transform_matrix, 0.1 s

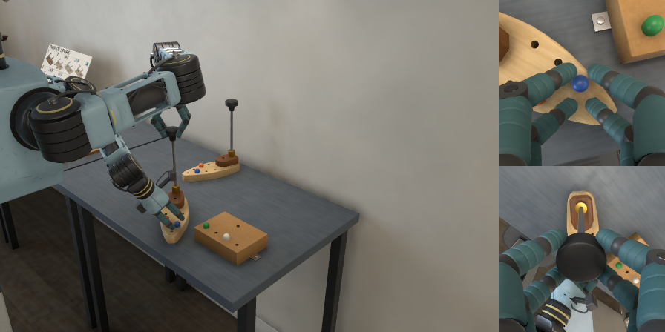R 507 24 261, 0 -1 -100, 69 -73 1, 24, tips 19 -21 131, 19 20 131, -19 20 131, -19 -21 130. L 408 -90 53, 53 -13 -84, -23 -97 1, 8, tips 19 12 131, 19 -12 131, -19 -12 131, -19 11 131. Base. Camera -271 -1000 764, 66 61 -44, 68 -73 1
right matrix: 0.726 0.687 0.004 0.507 0.687 -0.726 -0.006 0.024 -0.001 0.007 -1.000 0.261; gripper: 0.024; thumb: 0.019 -0.021 0.131; index: 0.019 0.020 0.131; middle: -0.019 0.020 0.131; ring: -0.019 -0.021 0.130
left matrix: 0.816 -0.228 0.531 0.408 -0.186 -0.974 -0.132 -0.090 0.547 0.009 -0.837 0.053; gripper: 0.008; thumb: 0.019 0.012 0.131; index: 0.019 -0.012 0.131; middle: -0.019 -0.012 0.131; ring: -0.019 0.011 0.131
base: 0.000 0.000 0.000

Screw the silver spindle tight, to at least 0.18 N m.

right matrix: 0.986 0.164 0.001 0.507 0.164 -0.986 -0.002 0.022 0.000 0.002 -1.000 0.260; gripper: 0.009; thumb: 0.018 -0.017 0.129; index: 0.019 0.013 0.129; middle: -0.019 0.013 0.129; ring: -0.019 -0.016 0.129
left matrix: 0.815 -0.227 0.533 0.408 -0.191 -0.974 -0.123 -0.089 0.547 -0.001 -0.837 0.046; gripper: 0.009; ring: -0.019 0.025 0.135
